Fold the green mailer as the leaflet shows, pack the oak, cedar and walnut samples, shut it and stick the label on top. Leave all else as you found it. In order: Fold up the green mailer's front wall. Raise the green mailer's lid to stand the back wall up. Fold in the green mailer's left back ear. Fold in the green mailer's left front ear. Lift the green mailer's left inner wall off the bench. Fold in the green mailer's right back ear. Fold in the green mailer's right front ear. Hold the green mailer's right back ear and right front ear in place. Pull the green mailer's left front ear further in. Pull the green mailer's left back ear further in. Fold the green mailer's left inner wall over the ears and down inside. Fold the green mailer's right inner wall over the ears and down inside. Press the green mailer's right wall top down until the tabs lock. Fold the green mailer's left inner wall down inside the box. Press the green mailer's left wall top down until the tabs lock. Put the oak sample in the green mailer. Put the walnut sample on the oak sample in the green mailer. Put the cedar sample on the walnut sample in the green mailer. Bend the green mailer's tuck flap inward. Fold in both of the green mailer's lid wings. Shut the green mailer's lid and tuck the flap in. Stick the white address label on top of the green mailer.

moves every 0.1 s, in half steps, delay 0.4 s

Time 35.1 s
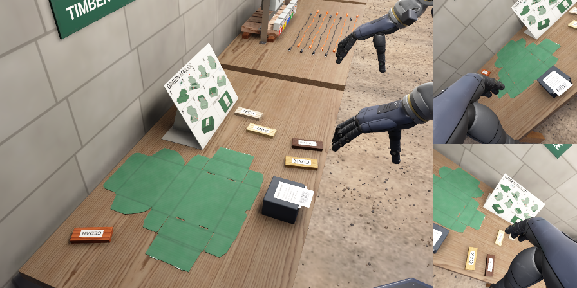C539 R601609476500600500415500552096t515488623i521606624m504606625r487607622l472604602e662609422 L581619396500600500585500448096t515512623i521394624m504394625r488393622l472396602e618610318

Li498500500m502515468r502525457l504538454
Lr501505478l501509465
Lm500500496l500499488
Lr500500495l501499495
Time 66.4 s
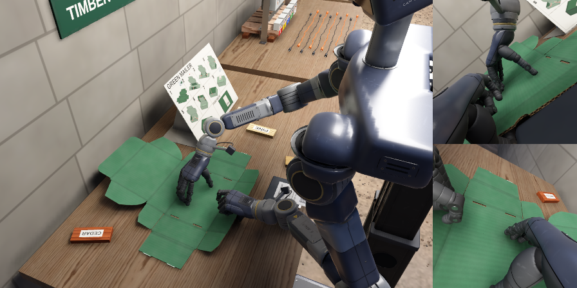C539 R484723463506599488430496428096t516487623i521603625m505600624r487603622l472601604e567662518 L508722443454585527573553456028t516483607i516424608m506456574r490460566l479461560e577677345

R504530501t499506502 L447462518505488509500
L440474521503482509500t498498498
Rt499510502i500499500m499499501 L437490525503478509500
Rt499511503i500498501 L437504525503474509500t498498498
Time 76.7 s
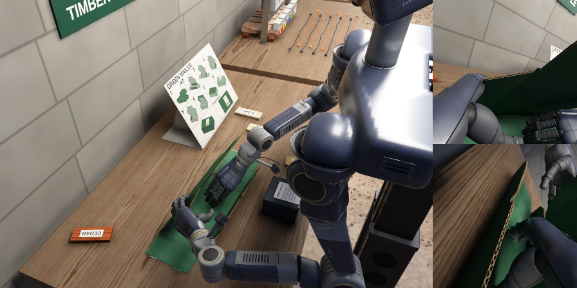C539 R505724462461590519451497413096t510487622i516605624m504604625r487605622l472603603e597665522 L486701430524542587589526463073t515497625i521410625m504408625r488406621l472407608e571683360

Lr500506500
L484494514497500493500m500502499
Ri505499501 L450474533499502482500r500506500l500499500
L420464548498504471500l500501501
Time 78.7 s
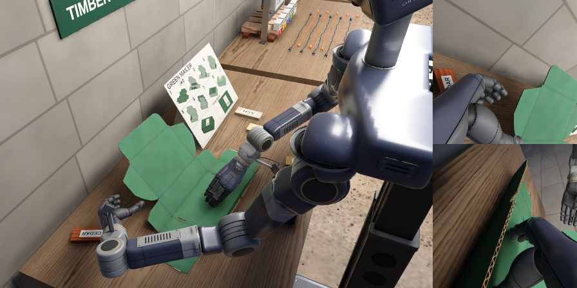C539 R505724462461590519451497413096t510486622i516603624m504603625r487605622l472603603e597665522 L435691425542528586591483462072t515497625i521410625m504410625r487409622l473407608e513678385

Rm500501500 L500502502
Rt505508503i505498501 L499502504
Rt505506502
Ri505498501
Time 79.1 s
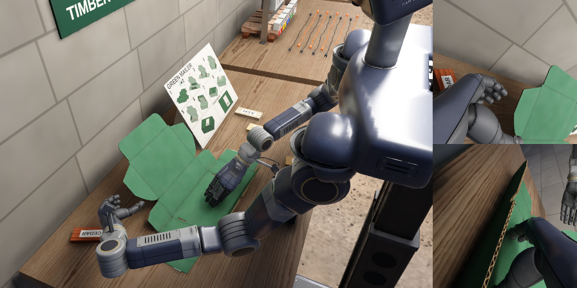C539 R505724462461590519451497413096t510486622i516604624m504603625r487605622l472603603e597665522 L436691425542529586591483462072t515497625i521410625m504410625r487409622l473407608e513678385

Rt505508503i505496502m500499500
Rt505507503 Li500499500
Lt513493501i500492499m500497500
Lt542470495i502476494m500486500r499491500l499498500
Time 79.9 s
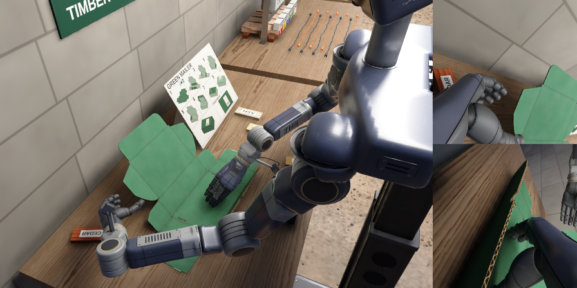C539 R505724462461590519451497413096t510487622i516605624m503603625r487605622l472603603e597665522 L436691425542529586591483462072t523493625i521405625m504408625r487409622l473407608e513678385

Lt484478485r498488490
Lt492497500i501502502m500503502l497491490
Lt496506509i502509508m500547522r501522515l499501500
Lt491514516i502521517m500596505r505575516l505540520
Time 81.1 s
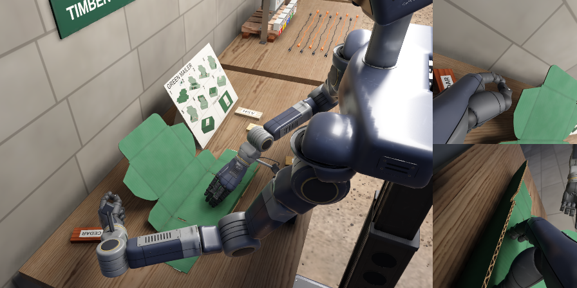C539 R505724462461590519451497413096t510487622i516605624m503603625r487605622l472603603e597665522 L436691425542529586591483462000t534419594i529387620m505460567r490463564l476464561e513678385

Rt505507503 L494518489494534552500l500500499
L496518489494536554500
Rt505506502i505497501 L496518489491534555500
Rt505505502 L498518490491534555500
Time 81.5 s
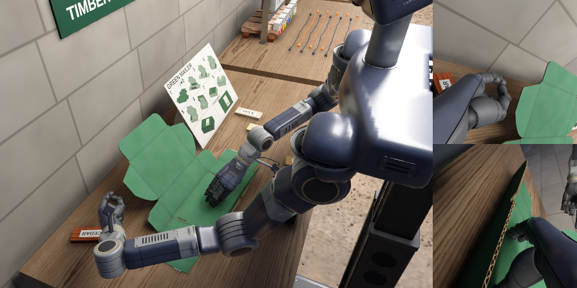C539 R505724462461590519451497413096t510488622i516605624m503603625r487605622l472603603e597665522 L435692425544534583589492456000t533421595i529390621m505460564r490462559l478463555e512677385

L498518490492536553500
Rm501500500 L498520490492534553500
Rt505505502i505497502 L500520490491534555500
Rt505504502i505498502m500501500 L502520490491536555500
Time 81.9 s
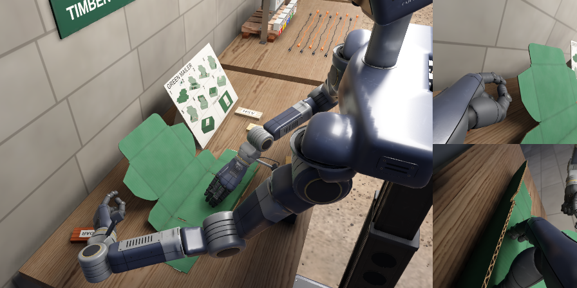C539 R505724462461590519451497413096t510487622i516605624m503603625r487605622l472603603e597665522 L435697422545557568572523434000t533422595i529390621m505460564r490462559l478463554e504672381

Rm500501500 L500520490494536554500
L500520490494534554500
Rt505508503i505496502m500499500 L502522488492534553500
L504522488491534555500
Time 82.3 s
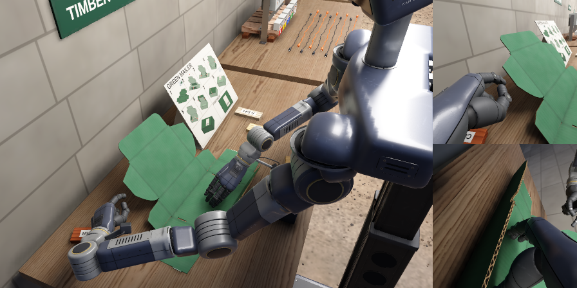C539 R505724462461590519451497413096t510487622i516605624m504603625r487605622l472603603e597665522 L434701419536575555543539419000t533422595i529390621m505460564r490462559l478463554e499669378

Rt505509503 L502522488493534556500
Rt505508503 L502520488494534552500
Rt505506502i505497501m501500500 L501514492495522532500
Rt505508503i505496502 L500506498498508512500
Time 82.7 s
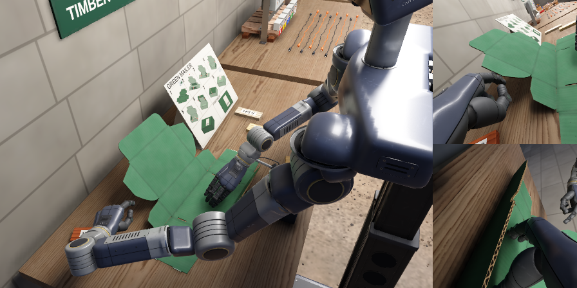C539 R505724462461590519451497413096t510487622i516605624m503603625r487605622l472603603e597665522 L434707416512590543498543410000t533422595i529390621m505460564r490462559l478463554e498668377

hold
Rt505507503
Rt505508503 L498506500
Rt505507503 L499532504
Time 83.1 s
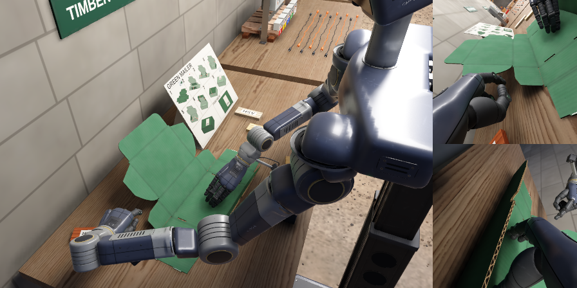C539 R505724462461590519451497413096t510487622i516605624m504603625r487605622l472603603e597665522 L434710414492592539468534412000t533422595i529390621m505460564r490462559l478463554e500670376

Rt505506502 L503562509
Rt505505502i505497501 L513566522
Rt505506502 L519550535
Rt505508503i505496502 L531516523498500500500
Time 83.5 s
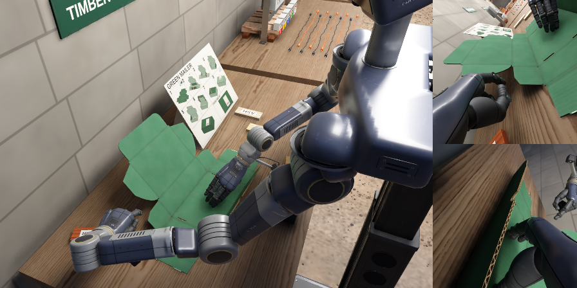C539 R505724462461590519451497413096t510488622i516606624m504603625r487605622l472603603e597665522 L434711414491592539468534412000t533422595i529390621m505460564r490462559l478463554e500670376

Rt505507503i505496502 L543482498496500499500
Rt505506502 L552466488494494499500
Rt505505502i505497501 L558464491492486497500
Rt505509503i505495502 L563468500491474493500
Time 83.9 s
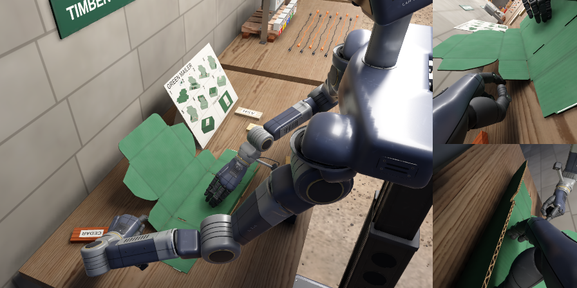C539 R505724462461590519451497413096t510487622i516606624m504603625r487605622l472603603e597665522 L437723419492592539468534412000t533422595i529390621m505460564r490462559l478463554e502671377

Rt505509503i505496502 L566474508492466489500
Rt505508503 L566484518494462487500
Ri505497501 L565492526494460485500i500500501
Rt505508503 L562502534494460485500
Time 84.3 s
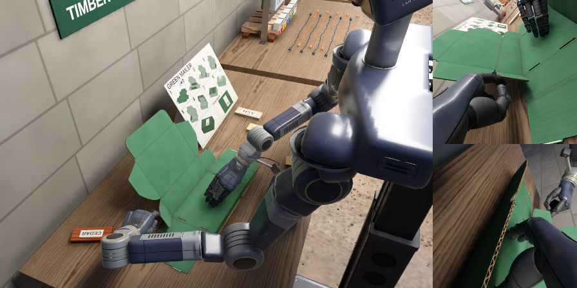C539 R505724462461590519451497413096t510487622i516605624m504603625r487605622l472603603e597665522 L447717417490593534473531409000t533422595i529391621m505460564r490462559l478463554e515680378

Rt505509503i505495502 L556510543496458485500i501499500
Rt505507502i505495502 L547520550498456488500
Rt505506502i505496502 L538526552497456493500
Rt505505502 L521530550496466497500i501498499
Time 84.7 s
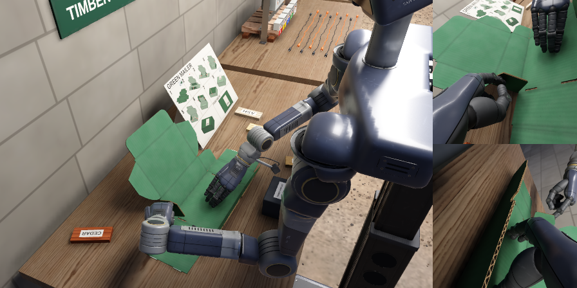C539 R505724462461590519451497413096t510487622i516606624m504603625r487605622l472603603e597665522 L463713421491596525507526404000t533422595i528391622m505460564r490462559l478463554e536687377

Rt505505502i505497502m500501500 L505532545498480498500
Rt506504502 L496524528500490500500
hold
L498502502500500500500
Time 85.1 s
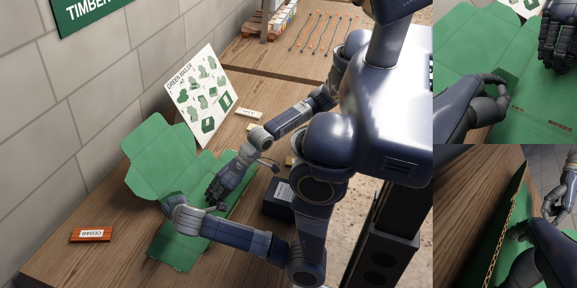C539 R505724462461590520451498413096t509487622i516606624m504603625r487605622l472603603e597665522 L473717431491598520538522410000t533422595i529390622m505460564r490462559l478463554e553688372

Rt505507503i505496502m501500500 L500496498
L508464487498506500500
L519426471498514500500
Rt505508503 L527422445498522498500i499501500
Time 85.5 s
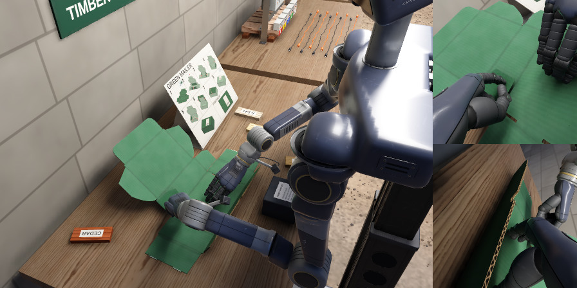C539 R505724462461590519451497413096t510487622i516605624m504603625r487605622l472603603e597665522 L473721436490598519544521413000t533422595i529389621m505460564r490462559l478463554e555687370

Rt505510503i505495502m500499500 L530440424498528498500
L534462408498532498500
L540478401498532498500
L545492402498532498500
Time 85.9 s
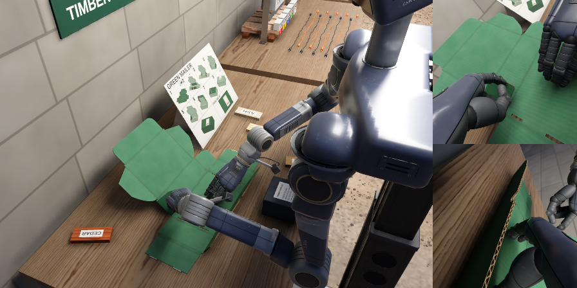C539 R505724462461590519451497413096t510487622i516605624m504603625r487605622l472603603e597665522 L475713433491598519540521411000t533422595i529389621m505460564r490462559l478463554e555687370

Rt506508503 L551504405498532498500
Rt506506502i505495502 L551516407496532499500
Rt506505502i505496502m500501500 L546528412496530499500
Rt506509503i505494502m500499500 L530554440498526498500
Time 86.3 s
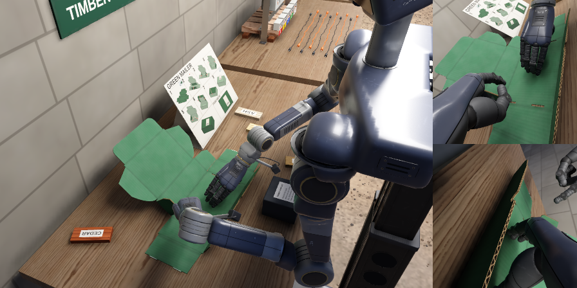C539 R505724463461590520451498413096t509488622i516606624m504603625r487605622l472603603e597665522 L485703412496598519517520403000t533422595i529390621m505460564r490462559l478463554e557687372

Rt506509503i505495502 L511574469498520498500
Rt506507503m501500500 L487564490498514498500
Rt506506502i505496502 L465536501498510498500
Rt506505502i505496502m500501500 L451504515496514499500
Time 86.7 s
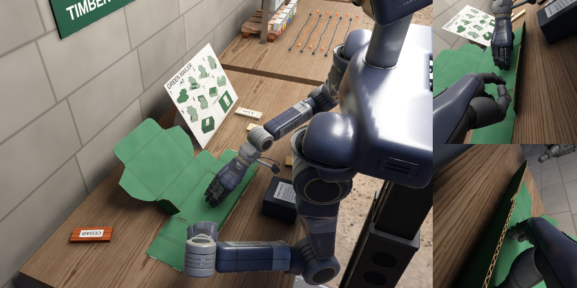C539 R505724462461590520451498413096t509488622i516606624m504603625r487605622l472603603e597665522 L495707393499598518496518402000t533422595i528390621m505460564r490462559l478463554e559687373

Rt506504502m500501500 L447482530496520501500
Ri505497501 L451474543496522501500e431500503
Rt506504502 L460474552496522501500i500499500e440498495
Rt506508503i505496502 L471482558496522501500e450496496
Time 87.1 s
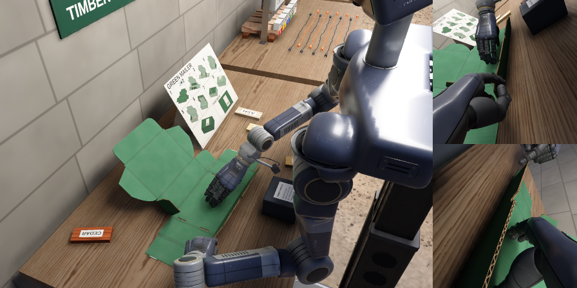C539 R505724463461590520451498413096t509488622i516606624m504602625r487605622l472603603e597665522 L492718391503598517485517403000t533422595i529390621m505460564r490462559l478463554e555688374

L480490566496522501500e459494504
Rt505507503 L493500572496522501500i500497499
Rt505506502i505497501 L505508570496522501500
Rt505505502 L523516560498518502500i500497499
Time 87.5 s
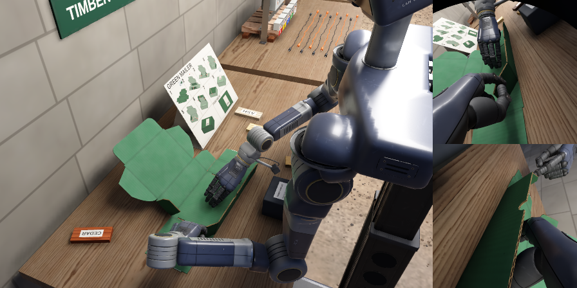C539 R505724462461590519451497413096t510487622i516605624m504603625r487605622l472603603e597665522 L483713399504599514471514405000t533422595i529392622m505460564r490462559l478463554e541688375

Rt505504502i505498501 L537522550498510502500
L545528533498504502500i500497499
L546528517
Rt506504502 L529518507i500498499
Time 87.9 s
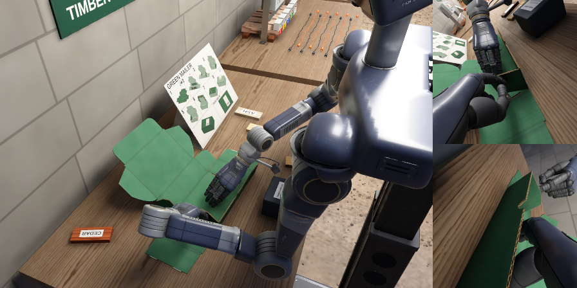C539 R505724462461590519451497413096t510488622i516605624m504603625r487605622l472603603e597665522 L482713416505599509453510412000t533422595i529391622m505460564r490462559l478463554e534686376

Li500498499
hold
L496498501i501500500
L490474502
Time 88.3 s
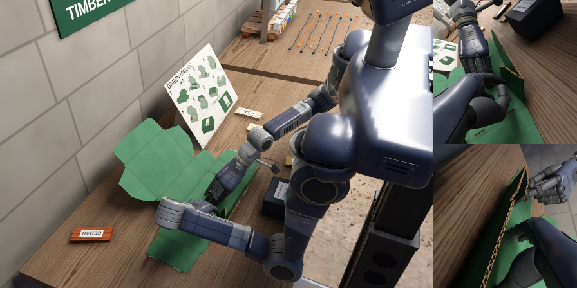C539 R505724462461590519451497413096t509487622i516605624m504603625r487605622l472603603e597665522 L491718422504600507450509414000t533422595i529389621m505460564r490462559l478463554e541688375

L481446507i501501500
L480430513i500501500
L489428521500496500500i500501500
L505428533502492498500i500501500
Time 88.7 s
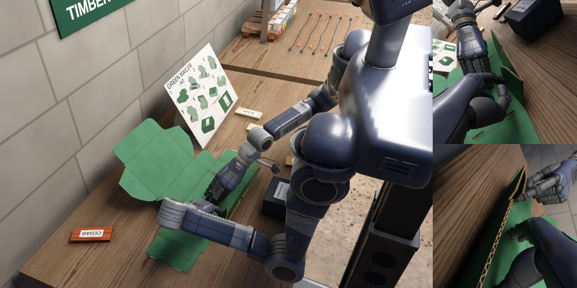C539 R505724462461590519451497413096t509487622i516605624m504603625r487605622l472603603e597665522 L492718422504600508450509414000t533422595i529388621m505460564r490462559l478463554e542688375

L520432543502488498500
L517456531
hold
hold
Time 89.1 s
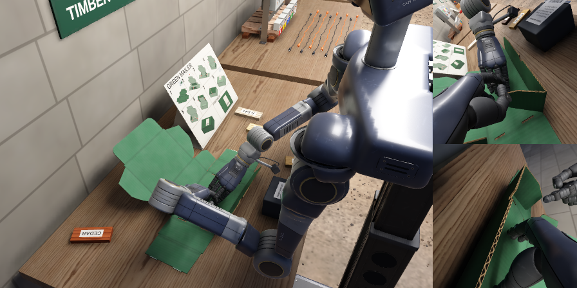C539 R505724462461590519451497413096t509487622i516605624m504603625r487605622l472603603e597665522 L489703426504600508452509413000t533422595i529389621m505460564r490462559l478463554e535687377

L498502500
hold
hold
Lt500502503i499500501
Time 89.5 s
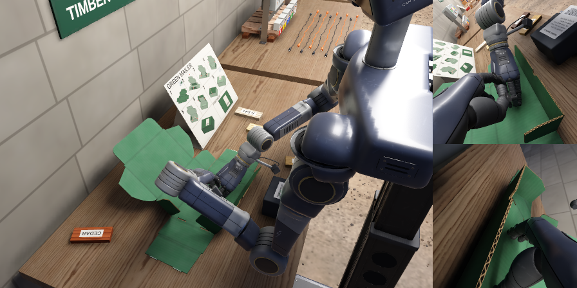C539 R505724462461590519451497413096t509487622i516605624m504603625r487605622l472603603e596665522 L492695431504600509456510411000t533422595i529390621m505460564r490462559l478463554e533686379

Lt498517517i495501502m500499502
Lt493542529i491503502m501499505r500500502l501499501
Lt487568527i490504502m501499507r500499504l501499503
Lt486572512i492504501m501497508r500498506l501499504
Lt488549501i495502501m500497506
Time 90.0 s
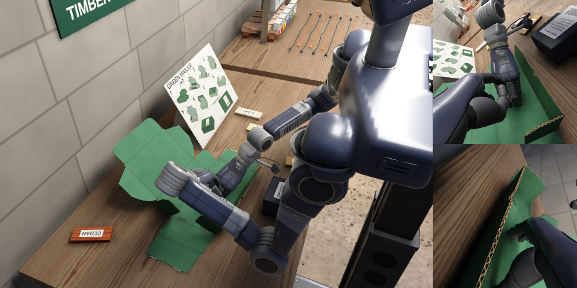C539 R505724462461590519451497413096t509487622i516605624m504603625r487605622l472603603e597665522 L492695431504600509456510411000t533423595i529390621m505460564r490462559l478463554e533686379

Lt493525496
Lt497509497r500499501l500499501
Lr500499501
hold
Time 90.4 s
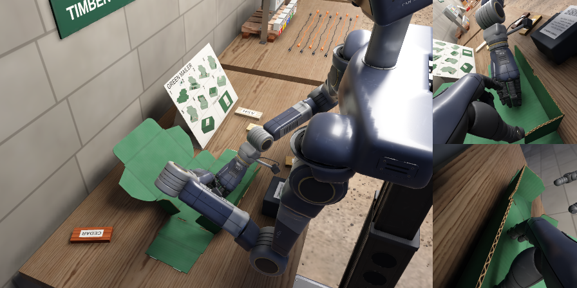C539 R505724462461590519451497413096t509487622i516605624m504603625r487605622l472603603e597665522 L492695431504600509456510411055t520496627i517394624m506458572r490461564l479462558e533686379

L488502488t500489501i500513502
L465506466502500498500t500484500i500518499
L447510449t500483495i500516496e471492481
L444512443502502498500t500486488i500512487e461490464
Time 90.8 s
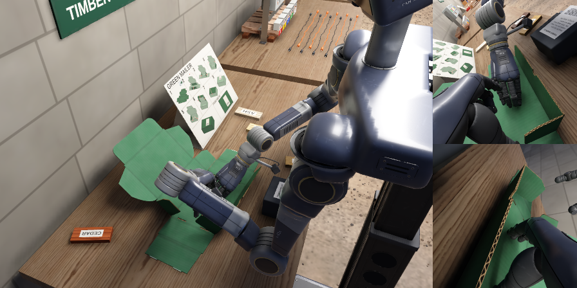C539 R505724462461590519451497413096t509487622i516605624m504603625r487605622l472603603e597665522 L492695431504600509456510411071t515511623i515394624m506456574r490460566l478461559e533686379

L442512441502504498500t500488484i500511484e458488455
L444512443t500493491i500507491e458486455
Rt506505502 L444514443t499494497i500504499m500500499r500500499e463484462
Ri505498501 L446522443502502500500t500499497i500501498m500500501r499500500e468486471
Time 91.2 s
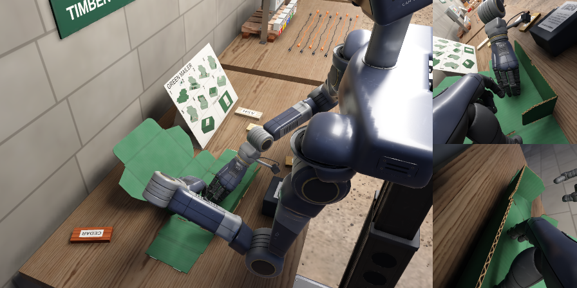C539 R505724462461590519451497413096t510487622i516605624m504603625r487605622l472603603e596665522 L485696425505599510456511411047t516496623i516412623m506456574r490460566l478461559e530685377

Rt505506502 L453530450502502498500t500498500i500502498m500500499e474486472
Rt505508503i505497502 L463540462t500492499i501508496m500500497r500500498l501500498e482490471
L474548472t500499499i500500499m501500500r500500501l501500500e493494479
Rt506507502i505497501 L486550484t501501498m500500501r500500501
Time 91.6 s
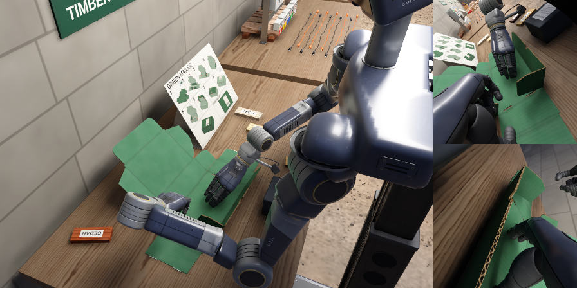C539 R505724462461590519451497413096t509487622i516605624m504603625r487605622l472603603e597665522 L472699410506599511454513412029t515484610i516423611m506456574r490460566l478461559e521682368

Rt506509503i505495502m500499500 L492548489m500500502
L493548491l500500501
Rt506507503i505495502 L495540493
Rt506506502i505496502m501500500
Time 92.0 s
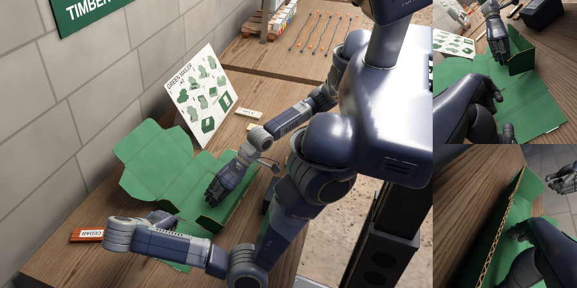C539 R505724462461590519451497413096t509487622i516606624m504603625r487605622l472603603e597665522 L465708402507599512454514412023t515480608i517427607m507456573r490460565l479461559e517680362

Rt506505502m501501500
L498500500
Rt506507503
Rt506505502 L500512500
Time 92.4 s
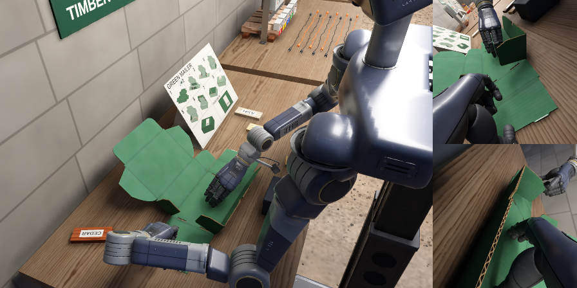C539 R505724462461590519451497413096t509487622i516606624m503603625r487605622l472603603e597665522 L464717401507599512454514412027t516482607i516424607m506456574r490460566l479461560e518680362

Ri505497501 L500532500
Rt506508503i505495502m500499500 L502546500
Rt506509503 L500544500
Rt505508503i505497502m500500501 L502532502
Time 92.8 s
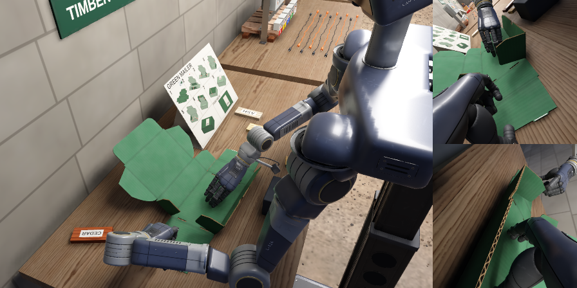C539 R505724462461590519451497413096t509487622i516606624m504603625r487605622l472603603e597665522 L464718401506599512454514412027t516482607i516424607m506456574r490460566l479461560e518680362

L503516507
Rt505507503m500501500 L504506511
Rt506509503i505495502m500499500 L506506513
Rt506508503m501500500 L506506513
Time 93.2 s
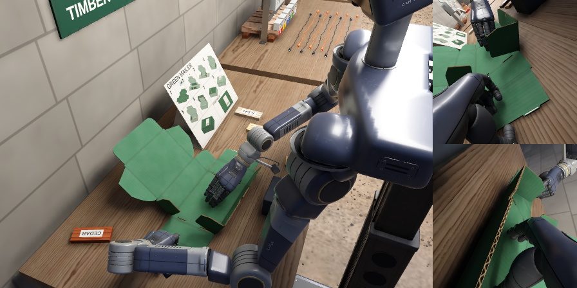C539 R505724462461590519451497413096t509487622i516605624m504602625r487605622l472603603e597665522 L464726401507599512454514412027t516482607i516424607m506456574r490460566l479461560e519681362

Rt506506503i505496502 L506506513
Rt506505502 L506506513
Rt506504502 L506508511
Ri505497501m500501500 L507504509t499498499
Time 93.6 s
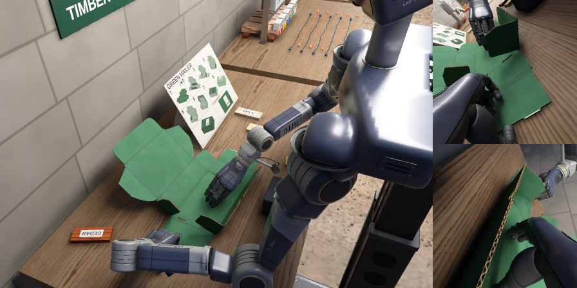C539 R505724462460590519451497413096t509488622i516606624m503603626r487605622l472603603e597665522 L465727402506599512454513412027t516482607i516424607m506456574r490460566l479461560e520681363

Rt506504502 L507498509t499497499
Rt506504502 L506490511505502497500
Rt506506503 L506484511507502497500t499496498
Rt505510503i505497501m501499500 L506482511507500495500
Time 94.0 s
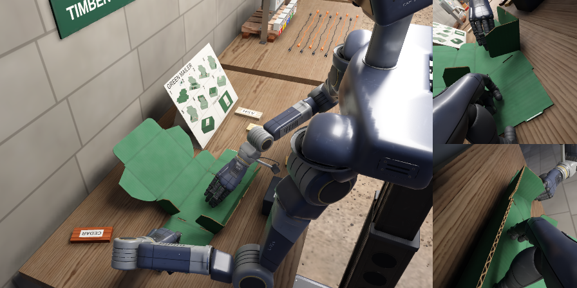C539 R505724462460590519451497413096t509487622i516605624m504602626r487605622l472603603e597665522 L465727403505599511454513412029t517485607i516424607m506456574r490460566l479461560e520682363

Rt505511504 L508482513509500495500t499494497
L508480515513502492500t499494497
Rt506509503i505498501 L510472516520502489500
L510466516524502486500t498493496
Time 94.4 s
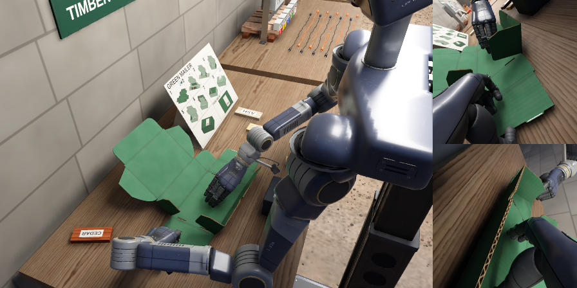C539 R505724462460590519451497413096t510485622i516603624m503603626r487605622l472603603e597665522 L465724403507599514454516412030t517485608i516424607m506456574r490460566l479461560e520682363

L511466518527502484500
L511468520527502484500t499494497
Rt506508503i505499501m500501500 L511468520526502486500
Rt506507503 L511468522524498488500t499499499
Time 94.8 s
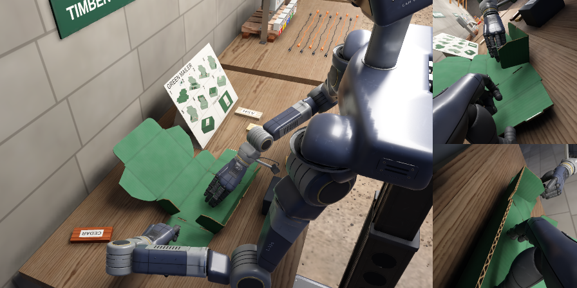C539 R505724462460590519451497413096t509486622i516603625m504602626r487605622l472603603e597665522 L466720404511597523455525414030t517485608i516424607m506456574r490460566l479461560e519681363

Rt506506503i505499501 L510466524520494489500t500503501
Rt506504502 L514464530515488492500t501505502
Rt506507503i505496502m500499500 L518462541511484494500
Rt506511503i505494502m500498500 L521460548507482497500
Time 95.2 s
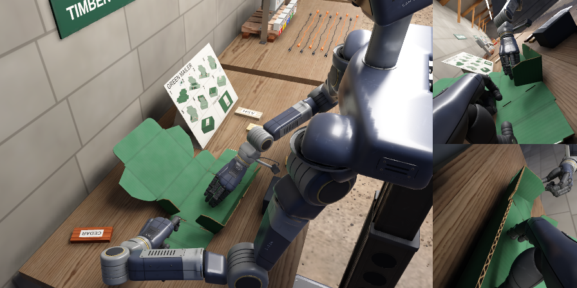C539 R505724462461590519451497413096t509487622i516604624m504603626r487605622l472603603e597665522 L468711408522588543459548422022t515477604i516424607m506456574r490460566l479461560e517680363

L522460552500482500500
L524464554493488503500
Rt506509503i505494502m501500500 L526468557491494503500
Rt506507503i505495502m501501500 L527476559491498503500
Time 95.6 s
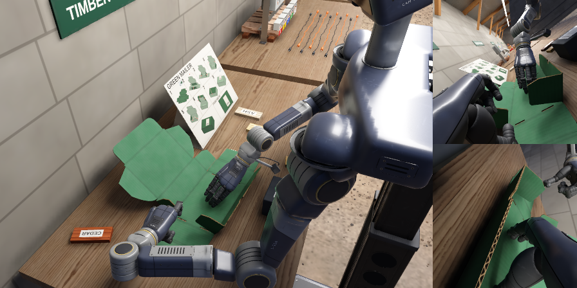C539 R505724462461590519451497413096t509488622i516605624m503603626r487605622l472603603e597665522 L471704415522582552468557424026t516481606i516424607m506456574r490460566l479461560e522682366

Rt506505502i505496502 L528484557491500503500
L522490544
Rt506504502m500501500 L511496522498500500500
hold
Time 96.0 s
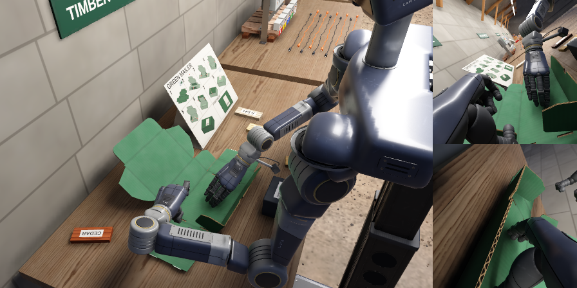C539 R505724463461590520451498413096t509488622i516606623m504602625r487605622l472603603e597665522 L476695426516584551474554420027t516482606i516424607m506456574r490460566l479461560e529685369

Rt506503502i505498501m500502500
Rt506507503i505496502m500501500 L490504486502500498500
L476508458506500499500
L465504438506500499500
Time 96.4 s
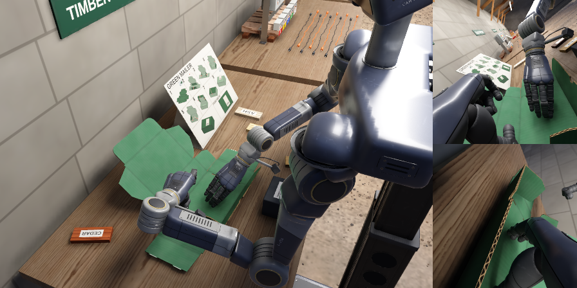C539 R505724463461590520451497413096t509488622i516606624m504602625r487605622l472603603e597665522 L481693435515587547473550417027t516482606i516424607m506456574r490460566l479461560e531686371

Rt506505502 L464494432
Rt506504502i505497502 L464482434496500501500
L463468436490500502500e459484476
Rt506503502 L471468449488500502500
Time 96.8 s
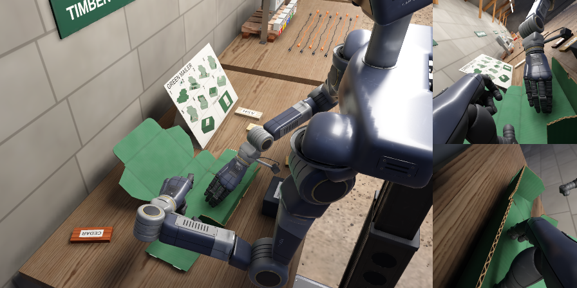C539 R505724463461590519451497413096t509488622i516606624m503603625r487605622l472603603e597665522 L478694429515585550474552419027t516482606i516424607m506456574r490460566l479461560e530686370

Ri505498501 L486484474
Rm501501500 L497496495
hold
hold
